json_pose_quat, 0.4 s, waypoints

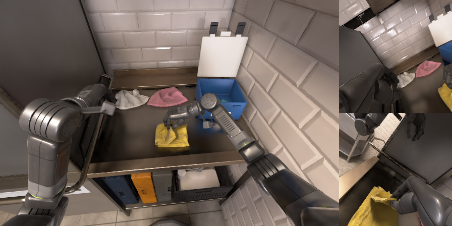R 504 -50 931, 5 35 -93, 11 93 36, 0, tips 16 37 125, 21 50 125, 5 52 126, -13 47 122, -27 49 109. L 459 153 1132, 41 -18 -89, -91 -2 -42, 19, tips 15 -30 124, 21 -63 125, 4 -64 125, -12 -64 122, -28 -66 110. Base. Head -6 46. Camera 73 -8 1476, 69 -7 -72, -10 -100 0
{"right": {"position": [0.504, -0.050, 0.931], "rotation": [0.012, 0.060, 0.982, 0.180], "gripper": 0.000, "thumb": [0.016, 0.037, 0.125], "index": [0.021, 0.050, 0.125], "middle": [0.005, 0.052, 0.126], "ring": [-0.013, 0.047, 0.122], "little": [-0.027, 0.049, 0.109]}, "left": {"position": [0.459, 0.153, 1.132], "rotation": [0.089, -0.682, 0.693, -0.214], "gripper": 0.019, "thumb": [0.015, -0.030, 0.124], "index": [0.021, -0.063, 0.125], "middle": [0.004, -0.064, 0.125], "ring": [-0.012, -0.064, 0.122], "little": [-0.028, -0.066, 0.110]}, "base": [0.000, 0.000, 0.000], "head": [-0.098, 0.798]}

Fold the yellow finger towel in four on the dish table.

{"right": {"position": [0.500, -0.088, 0.916], "rotation": [0.012, 0.056, 0.974, 0.217], "thumb": [0.020, 0.074, 0.105], "index": [0.019, 0.029, 0.115], "middle": [0.005, 0.040, 0.120], "little": [-0.028, 0.050, 0.109]}, "left": {"gripper": 0.018, "ring": [-0.013, -0.064, 0.122]}, "head": [-0.097, 0.799]}
